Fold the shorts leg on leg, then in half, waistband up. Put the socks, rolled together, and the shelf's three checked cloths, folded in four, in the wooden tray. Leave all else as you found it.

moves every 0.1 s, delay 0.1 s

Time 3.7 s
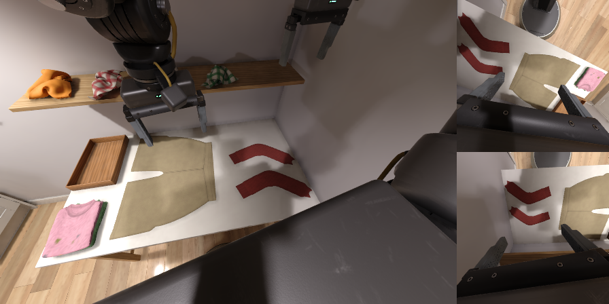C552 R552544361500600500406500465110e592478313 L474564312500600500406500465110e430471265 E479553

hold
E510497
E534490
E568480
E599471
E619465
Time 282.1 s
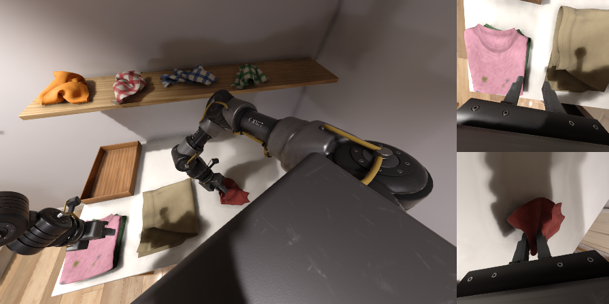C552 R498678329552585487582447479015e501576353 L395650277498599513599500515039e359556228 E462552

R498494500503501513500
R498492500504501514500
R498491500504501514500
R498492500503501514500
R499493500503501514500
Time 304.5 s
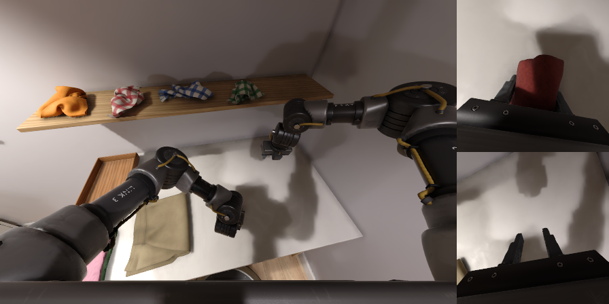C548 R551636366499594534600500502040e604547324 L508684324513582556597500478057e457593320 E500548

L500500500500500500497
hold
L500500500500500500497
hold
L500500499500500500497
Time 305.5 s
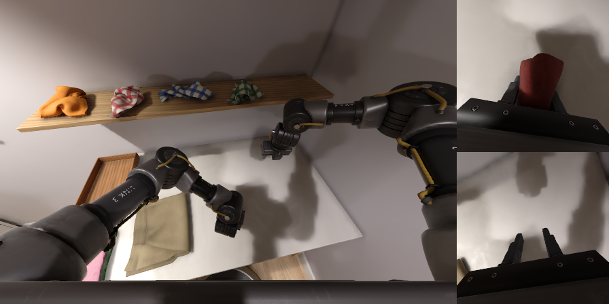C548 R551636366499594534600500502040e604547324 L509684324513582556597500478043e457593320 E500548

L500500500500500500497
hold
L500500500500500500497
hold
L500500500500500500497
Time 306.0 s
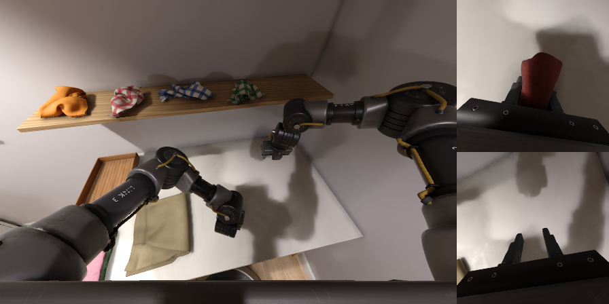C548 R551636366499594534600500502040e604547324 L509684324513582556597500478037e457594320 E500548

hold
L500500500500500500497
hold
L500500499500500499497
hold
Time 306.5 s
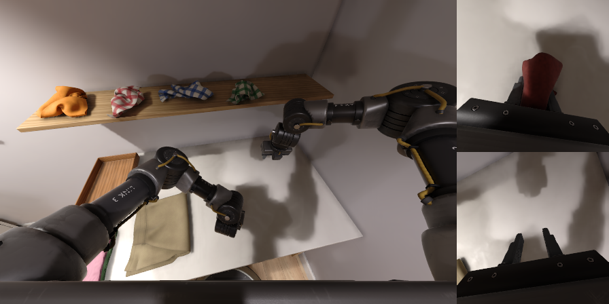C548 R551636366499594534600500502040e604547324 L509684324513582556597500478030e457594320 E500548

L499500500500500500497
hold
L500500500500500500497
hold
hold
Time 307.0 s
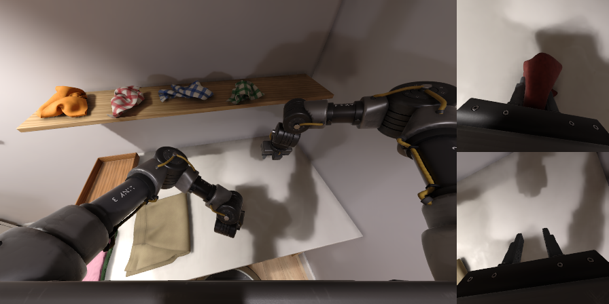C548 R551636366499594534600500502040e604547324 L508684324513582556597499478026e456593320 E500548

L499494501
L498486502
L496478503500499501500
L495474504500498501500e506482508
L494473506500498500500e511470510
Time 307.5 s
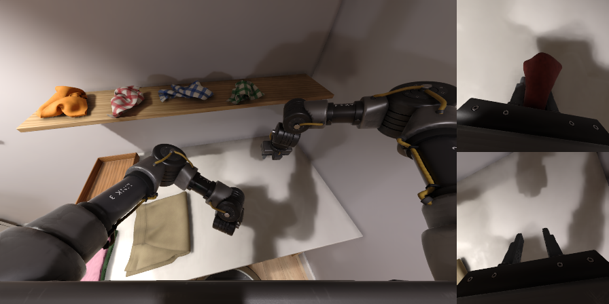C548 R551636366499594534600500502040e604547324 L507677324512582556598500478026e456592321 E500548

L494479505e509473508
L496490503500499501500
hold
hold
hold
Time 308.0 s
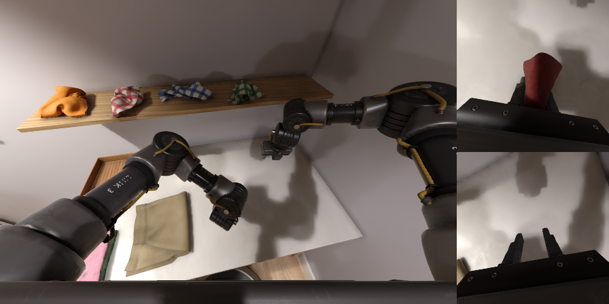C548 R551637366499594534600500502040e604547324 L505670326511582556598500480026e459582324 E500548

hold
L500500500500500500497
hold
hold
L500500500500500500497
hold
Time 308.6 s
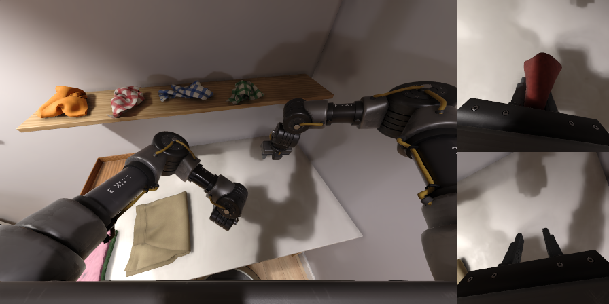C548 R551637366499594534600500502040e604547324 L505670326511582556598500480022e459582324 E500548

hold
L498497500
L493493503500499500500e502486504
L487488506500497500500e505473507
L482483508500496500500e504465509
L478479510500496500500e495469508
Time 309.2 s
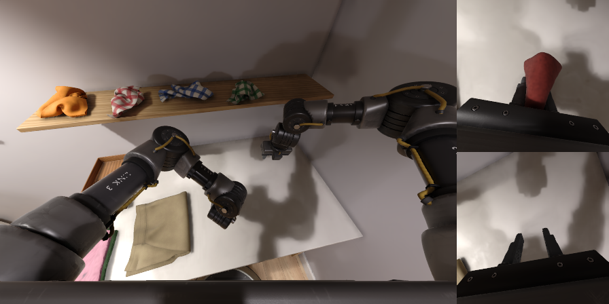C548 R551637366499594534600500501040e604547324 L501667328510582556599500483022e460573326 E500548

L477479511500496500500e492469508
L477481510500496500500e494468506
L476482510500495500500
L477484510500495500500
L476486510500496500500
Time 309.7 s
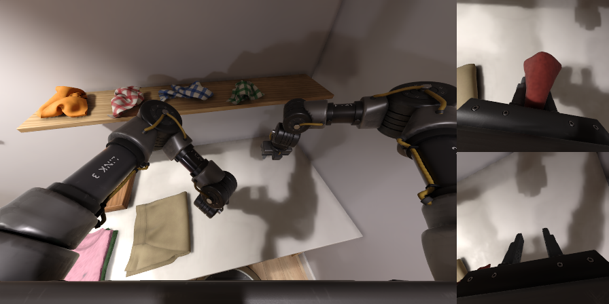C548 R551637366499594534600500502040e604547324 L490657333506582557599500490022e456560329 E500548

L475488510500496500500
L475492510500496500500
L475495510500496501500
L475496510500496501500
L475497509501495500500
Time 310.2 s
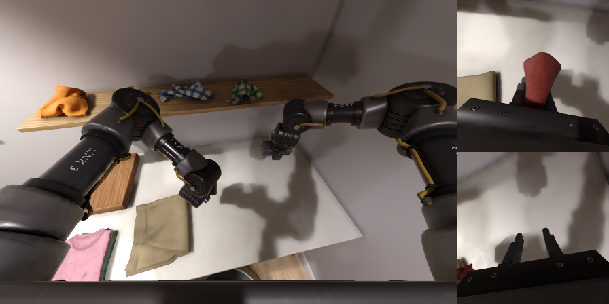C548 R551637366499594534600500502040e604547324 L476652339501582557600500498022e440554331 E500548

L474498509501496500500e475496500
L473498509501496500500e471498500
L472498509501496500500e467501497
L472498509500496500500
L472499508500496500500
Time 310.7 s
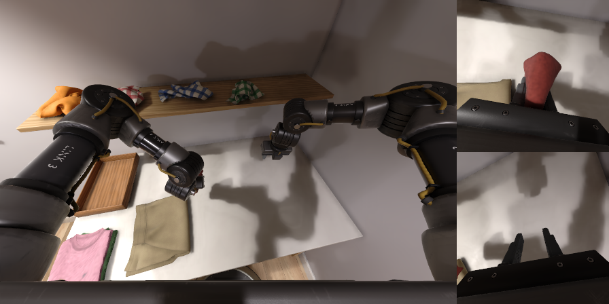C548 R551636366499594534600500502040e604547324 L461650344496581558600500506022e423553330 E500548

L472498509501496500500
L471498509501496500500e462503491
L471498508501496500500e459508487
L470499508501496500500
L470499508501496500500e463504485
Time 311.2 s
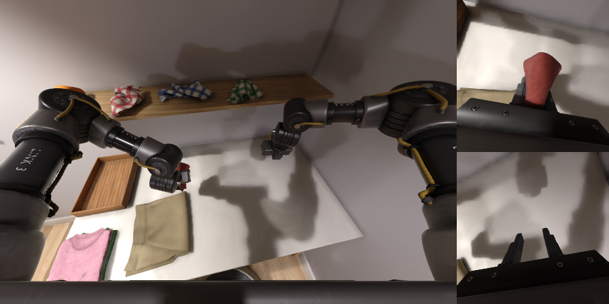C548 R551636366499594534600500502040e604547324 L445650349492580559599500514022e403555325 E500548

L472499508501496500500e462510483
L471499509501496500500
L470499509501496500500
L470498509501496500500
L471499508501496500500
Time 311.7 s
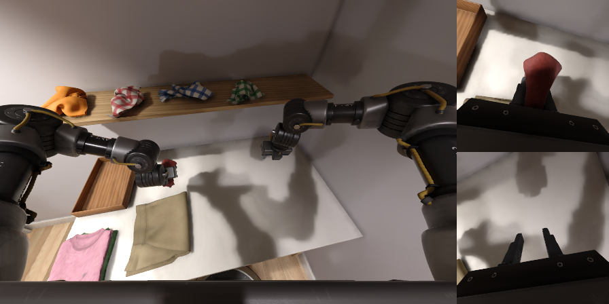C548 R551637366499594534600500502040e604547324 L431649353488580559598500520022e388557317 E500548

L471499508501496500500
L471500508500497500500
L471500509500497500500e480496483
L472499509501496500500
L472499509501497500500
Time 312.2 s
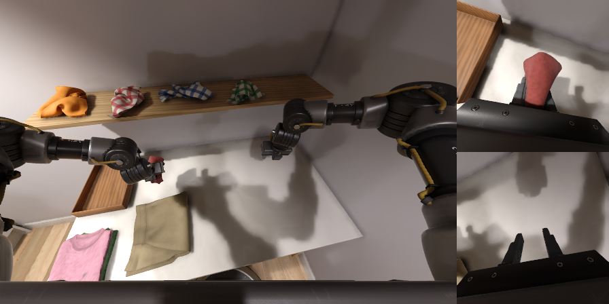C548 R551637366499594534600500502040e604547324 L416649358484579559596500527022e375556308 E500548

L473500509501498500500
L472500509501498500500
L472500509501498500500
L472501510501498501500
L473501510501498501500
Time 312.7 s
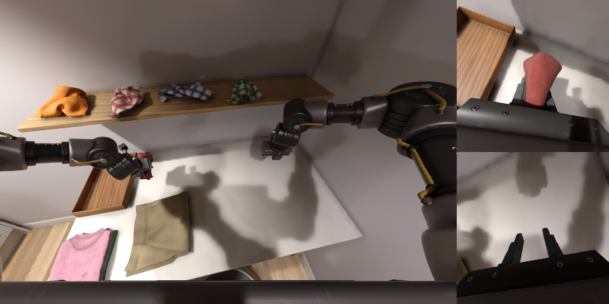C548 R551637366499594534600500502040e604547324 L399649364480578559595500532022e365556298 E500548

L472501509501498500500
L472501509501498500500
L472502510500497500500
L473502510
L473502510501498500500
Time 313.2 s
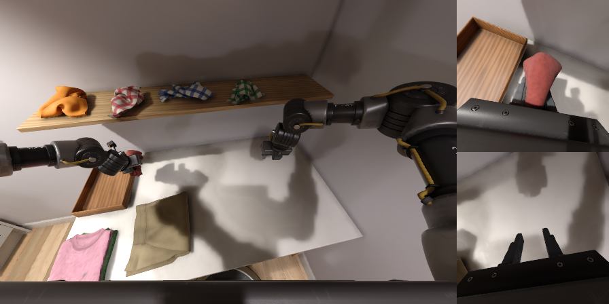C548 R551636366499594534600500502040e604547324 L385650369478578559594500535022e362557294 E500548

L473502510502498500500
L476501509501498500500
L481501506
L488501504500499501500
hold
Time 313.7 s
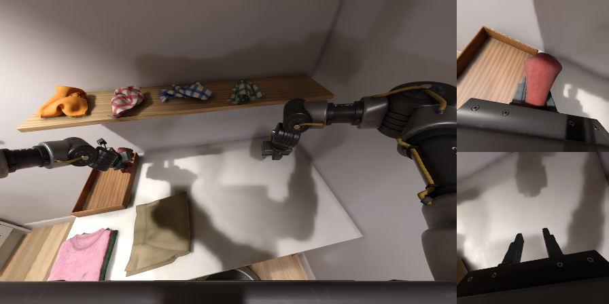C548 R551636366499594534600500502040e604547324 L371652374476577559592500538022e360558291 E500548

hold
hold
L500499500
hold
hold
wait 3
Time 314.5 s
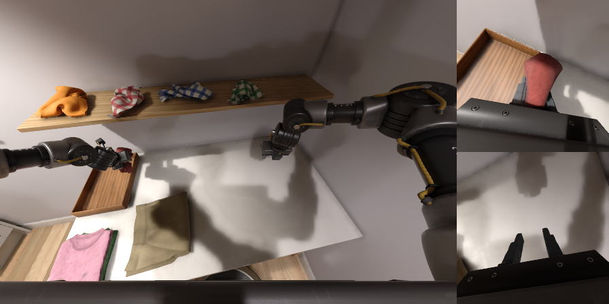C548 R551637366499594534600500502040e604547324 L371652374475577559592500539022e360558291 E500548

L496500502
L491500505
L488501508
L485501509
L484502509e500507499
L485503509
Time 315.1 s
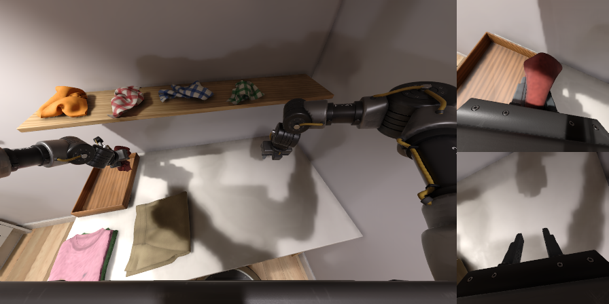C548 R551637366499594534600500502040e604547324 L365652378475577559592500539022e360560291 E500548

L485505508
L487505508
L488505507
L489505507
L490505506
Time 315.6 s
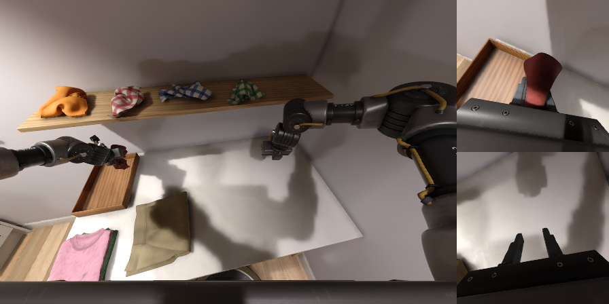C548 R551637366499594534600500502040e604547324 L357655383475577559592500539022e362563293 E500548

L490507505
L491509505
L493512505
L494515505500500499500
L494516505500501499500
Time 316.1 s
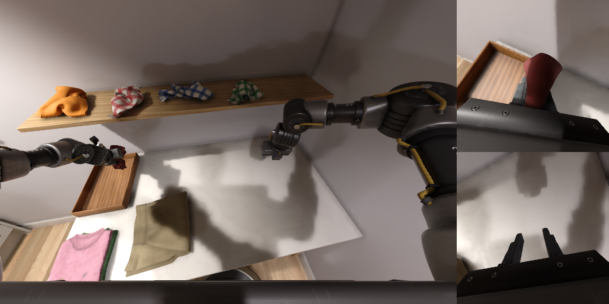C548 R551636366499594534600500502040e604547324 L353659385475577559592500539022e364566295 E500548

L494516503499501500500
L493515502
L492514501
L491512500500501500500
L489511500499501500500
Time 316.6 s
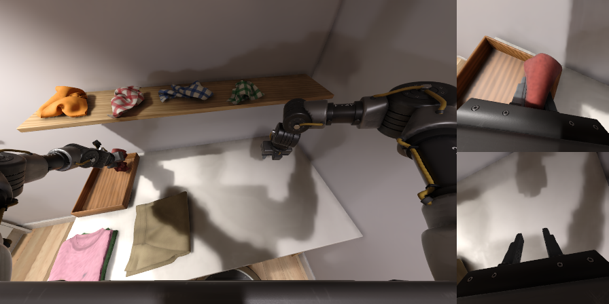C548 R551637366499594534600500502040e604547324 L349668387476578558593500538022e368573298 E500548

L488511499
L487510499
L487510498499501499500
L487510498
L487510498
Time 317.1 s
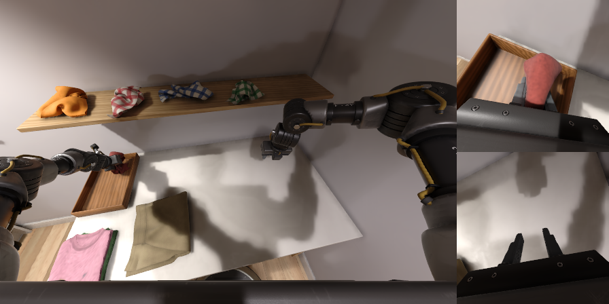C548 R551637366499594534600500502040e604547324 L342675387478579557593499536022e373581300 E500548

L488511498
L488511499499500500500
L490509499
L494506499
L497502499
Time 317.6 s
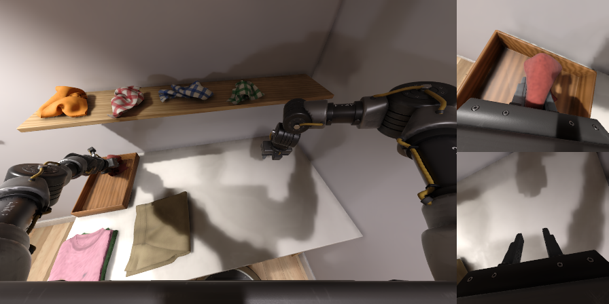C548 R551636366499594534600500502040e604547324 L336680386479580557593500536022e378589301 E500548

hold
hold
hold
L501500501499500502500
L501500501498500504500
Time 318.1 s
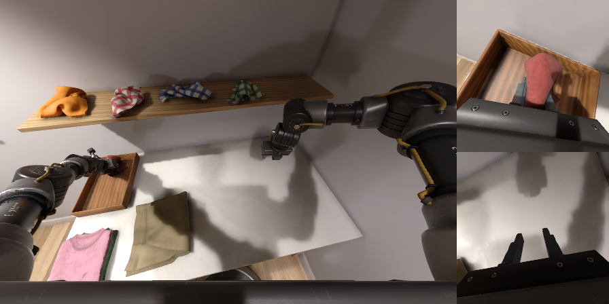C548 R551636366499594534600500502040e604547324 L335680386479580557593500536022e379590301 E500548

L502500501497500506500
L503500500497499508500
L503500500497499508500
L502500501497500508500
L503500501496500508500
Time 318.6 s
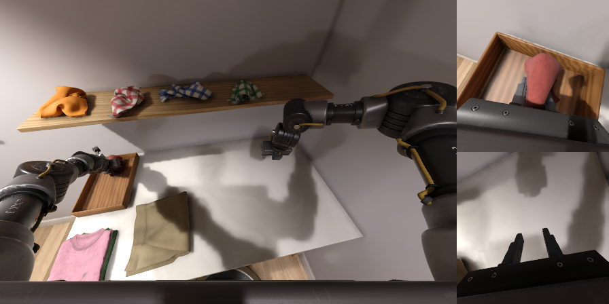C548 R551637366499594534600500502040e604547324 L337680386468579552592513536022e381588304 E500548

L503500501496500508500
L503500501498500507500
L502500500499500505508
L502500500499500502500
L503499501499500500524
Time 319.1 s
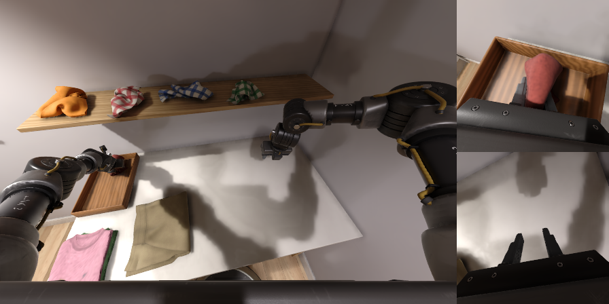C548 R551637366499594534600500502040e604547324 L338681387459577549590526535022e384588306 E500548

L504498501
L505498502500500500525
L504497501
L505497501500500500520
L504496500
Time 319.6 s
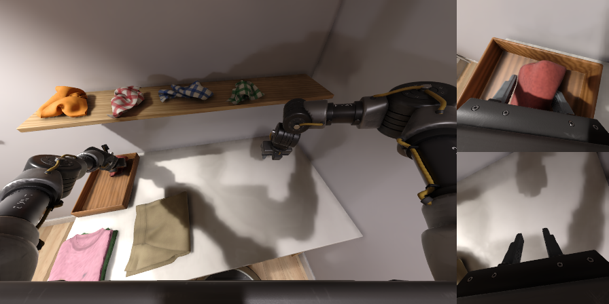C548 R551637366499594534600500502040e604547324 L340680387459577549590526534063e384586307 E500548

L504496500500500500511
L502496501
L502498500
hold
L500499499
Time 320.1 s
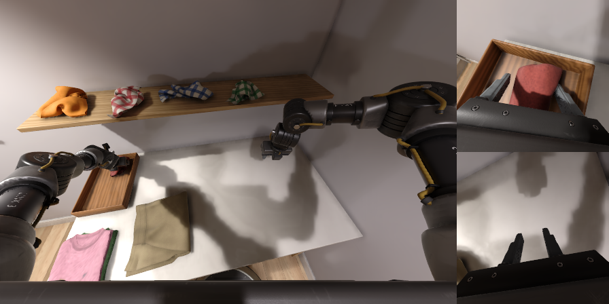C548 R551637366499594534600500502040e604547324 L342678388459577549590526535088e382584307 E500548

L501496498501500498500
L502491495502500496500
L503485492503500494500
L504482489503500493500
L505481488504500492500
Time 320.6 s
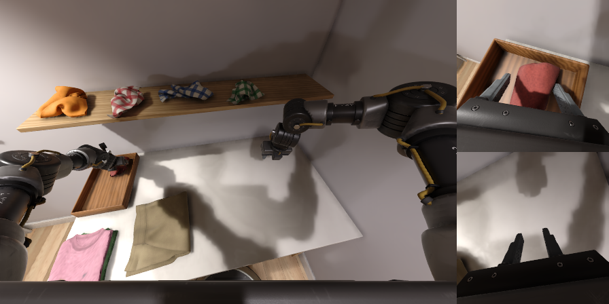C548 R551637366499594534600500502040e604547324 L342675385463578550591520535088e376578304 E500548

L506481488504500491500
L506482488504500492500
L505483487503501492497
L505484486502501493500
L506485486501501495500
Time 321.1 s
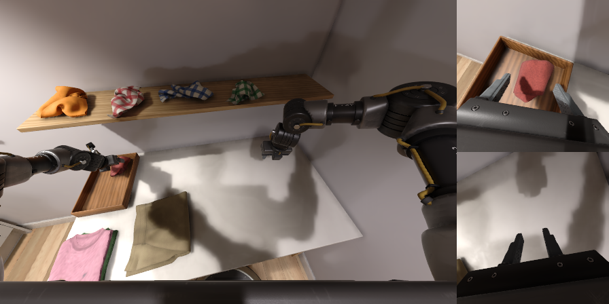C548 R551637366499594534600500502040e604547324 L345665379474579556593505536088e362568292 E500548

L508486486499501497497
L508486485
L509486485498501499497
L510488485497502499500
L512488485498502499497
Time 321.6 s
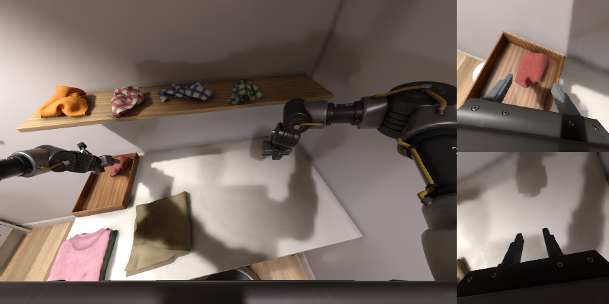C548 R551637366499594534600500502040e604547324 L350656370480581555594500534080e354561282 E500548

L512489485498501499500
L510491487498500499497
L508493492
L504497496499501500497
hold
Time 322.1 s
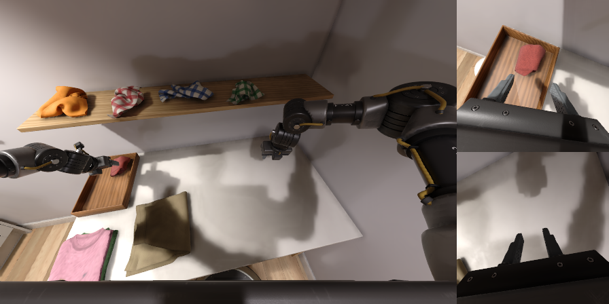C548 R551636366499594534600500502040e604547324 L355651364481583553594500533071e352558278 E500548

hold
hold
R498495499501499500500 L509498495500501500497
R496490499501498500500 L519496490500503500500
R493485499502497500500 L528493485499505500497
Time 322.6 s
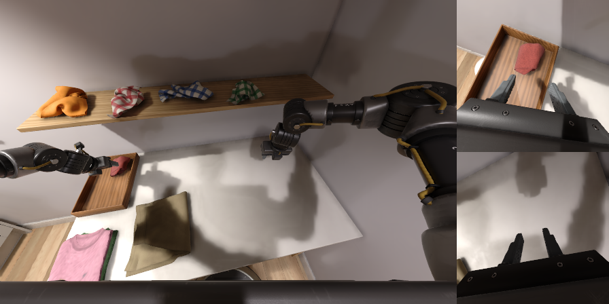C548 R550635366499594535600500503040e604546324 L358651362483583553595500531068e351557276 E500548

R491482499502496500500 L534491481499507500500
R490480500503496501500 L537490482499507499497
R491480500503495501497 L538490483499507499500
R492481500502496500497 L537488485499507500497
R492480501502496500500 L537487487498508500500
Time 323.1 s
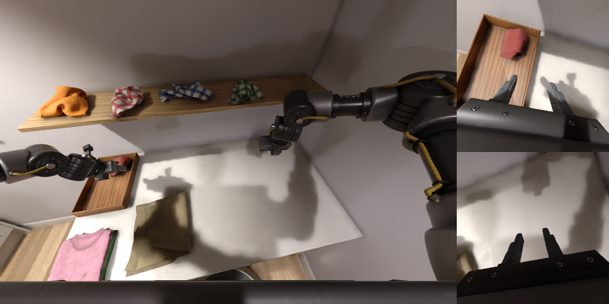C548 R546626366496592539600500509038e604541324 L374647354489584553598500521062e350556273 E500548

R492480501502495500500 L536487490498508500497
R493479502503495501500 L536486493499507499500e504492511
R494480502503496501500 L536483494500507499497e505490513
R495480502503496500500e501486497 L537481495500507500500
R496480502502496500500 L535480495499506500497e509490517
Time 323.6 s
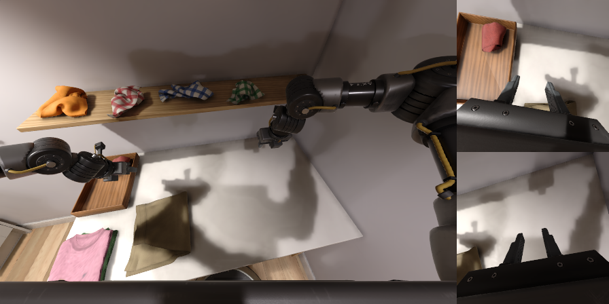C548 R541613367492590543598500518037e603532322 L396636349497585553600500506053e352549279 E500548

R496479503502496501500 L536478496500507500500e510489518
R498482502502496500500 L535480495500507500497e511490520
R499479503502496500500 L535476497500507500500e514483522
R499479503502496501500 L535475497499507500497e517481524
R500478504502497501500 L535474498499507500500
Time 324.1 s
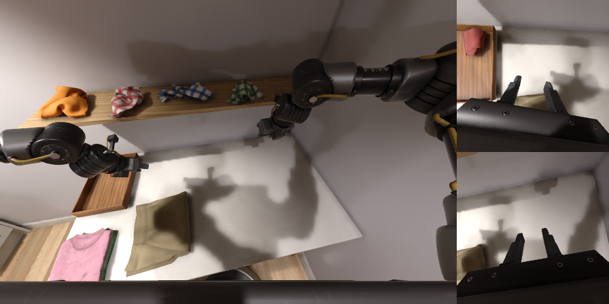C548 R540604368488588546597500526037e605527320 L415626346504585553600500493044e359543289 E500548

R500477505501497500500 L535473500500506500500
R499477504501497500500 L534474501500506500497
R499476505502497501500 L534474502500507500500
R500477506502497501500 L534474502500507500500
R500477506501497500500 L533474504500506500500e525474517
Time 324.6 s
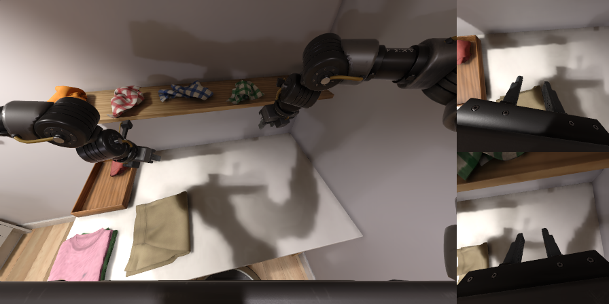C548 R540591371484587548595500531037e607521317 L433611346510585552598500480041e371532301 E500548

R500478506501497500500 L532474505500505500500
R499478507501497501500 L532472507500505500500
R500479507501497501500 L531471508500505500497
R500480507502497500500 L531470509501505499500
R500482508502497500500 L531469509501505499500
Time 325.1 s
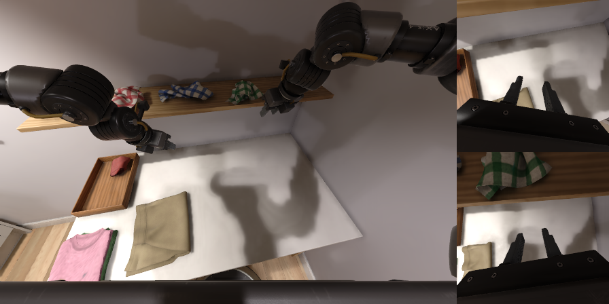C548 R539579374481585548593501537037e607516315 L450597350515585551596500471041e384519307 E500548

R499483509502497500500 L531468510501505500500
R499485509501496501500 L531469511500505500500e524477504
R500488509501497501500 L530470512500505499500
R501490510501497501500 L530471513501505499500
R500491512501497500500 L529474513501504500500
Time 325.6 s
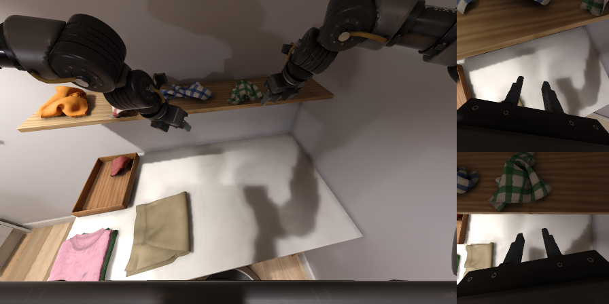C548 R539572379477584549591500542037e607515314 L465581355520584550593500463038e393510309 E500548

R501491514501497500500 L528477513501504500497
R502492515501497500500e496496500 L529480514501505499500
R503492517501497500500e496496500 L528484515501505499500
R502492519501497501500 L527487518501504500500
R503493520501497501500 L526488522501503500500
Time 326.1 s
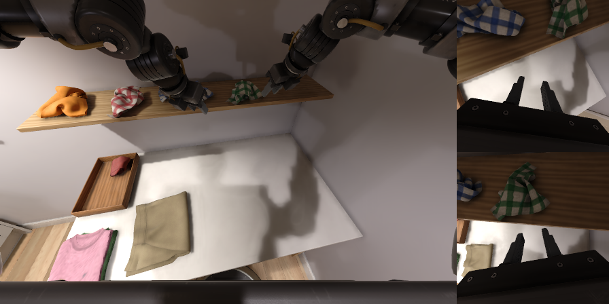C548 R540567387474583549588500548037e605513315 L482569364525583550589500455035e408504313 E500548

R505495521501497500500 L524491527501502499500
R505495523501497500500 L523492533501502499500
R504496524501497500500 L521493537501503500500
R504497523501497500500 L520494538501503500500
R503498519 L515497531501502499500
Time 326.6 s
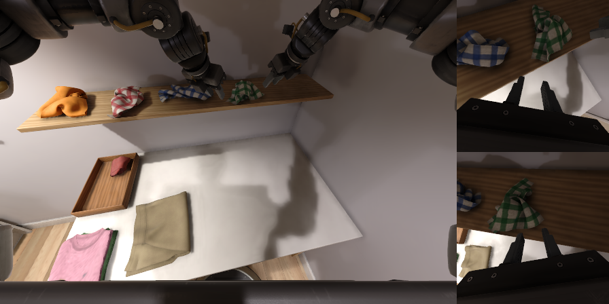C548 R542564399470583548585500553037e599514317 L495564380528583549587500450035e424506318 E500548

R503499513501499501500 L510499521
R501499505 L505499511
L501499502501500500500
L499499499
hold
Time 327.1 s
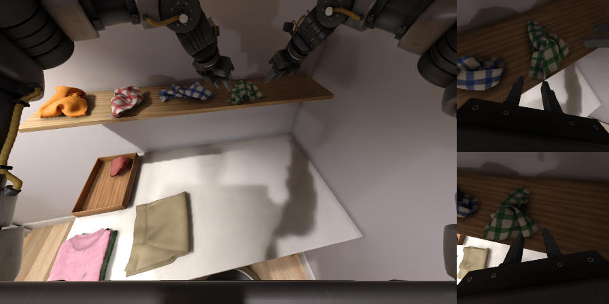C548 R543564404469582548584500554037e597514318 L499564388529582549586500449035e428507320 E500548

R499500501500499500497
R499502502500497500497 L502503502
R498505503500496500500 L504506503500500500497e505500500
R498508504500494500500 L506509504
R497509504500492500496 L507510505500499500500
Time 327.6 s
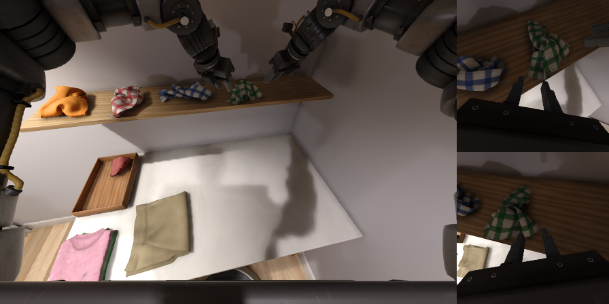C548 R543565405466582546581500558034e596516319 L500565389529582549586500449032e430507320 E500548

R496510504501491500500 L507512505
R496511504501490500500 L506512505500499500497
R496512503500491499500 L505512505501499500500
R495512503500491499497 L505512504501499500500
R495512502500492500500 L504513503
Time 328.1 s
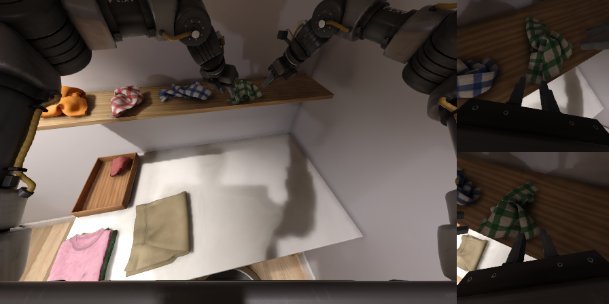C548 R540571407460582540570500571027e594519321 L503572392528582550587500451029e434512322 E500548

R496513502500494500500 L503512504
R497515502500496500500 L503513504
R497515501500497500500 L503513503500499500497
R497512501 L502511502
R497508500500499500500 L501507501500500500500
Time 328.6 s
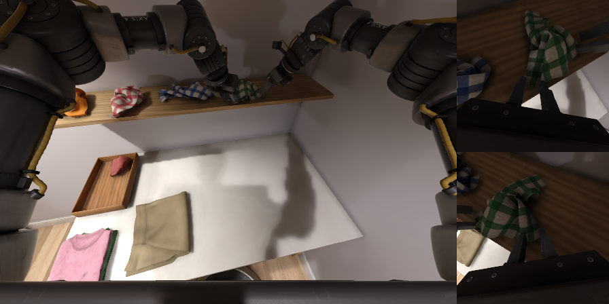C548 R539579408456582536563500577027e592524323 L505579394528582550587500452029e436516324 E500548

hold
R499501499
L500502500
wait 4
R500502501
R499503501
hold
R499503501500500500497
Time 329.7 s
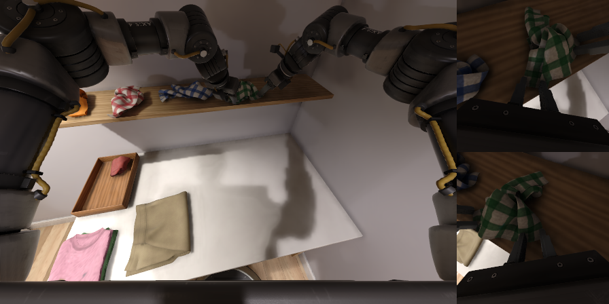C548 R538580408456582536563500578027e592524324 L505580394528582551587500451026e435516325 E500548

hold
hold
R500503501500500500497
R500504502
R500504502500500500497
hold
